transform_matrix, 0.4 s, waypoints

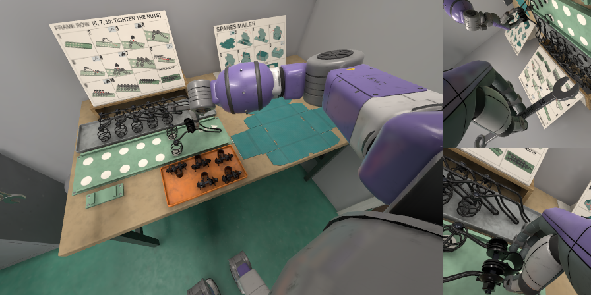R 571 -173 104, 3 7 -100, 94 -34 1, 33, tips 14 22 125, 25 71 126, 6 69 125, -10 42 57. L 492 345 240, 100 0 0, 0 100 0, 7, tips 14 -37 125, 22 -59 126, 4 -59 125, -10 -41 66. Base. Head -30 55. Camera 134 -36 559, 50 -29 -82, -50 -87 0
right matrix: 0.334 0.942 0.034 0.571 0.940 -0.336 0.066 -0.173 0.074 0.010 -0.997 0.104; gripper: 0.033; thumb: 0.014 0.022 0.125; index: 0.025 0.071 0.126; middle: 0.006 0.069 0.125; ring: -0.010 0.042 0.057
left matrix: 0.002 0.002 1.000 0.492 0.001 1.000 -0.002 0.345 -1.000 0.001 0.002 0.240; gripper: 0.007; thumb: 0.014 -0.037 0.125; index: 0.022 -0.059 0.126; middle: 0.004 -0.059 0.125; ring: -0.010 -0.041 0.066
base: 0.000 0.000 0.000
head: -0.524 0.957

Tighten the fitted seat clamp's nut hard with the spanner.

right matrix: 0.334 0.942 0.034 0.571 0.940 -0.336 0.066 -0.173 0.074 0.010 -0.997 0.108; gripper: 0.035; thumb: 0.015 0.021 0.125; index: 0.024 0.072 0.125; middle: 0.006 0.070 0.125; ring: -0.010 0.040 0.065
left matrix: 0.003 0.002 1.000 0.491 0.001 1.000 -0.002 0.346 -1.000 0.001 0.003 0.240; gripper: 0.000; thumb: 0.015 -0.054 0.119; index: 0.021 -0.051 0.123; middle: 0.004 -0.052 0.122; ring: -0.010 -0.041 0.065
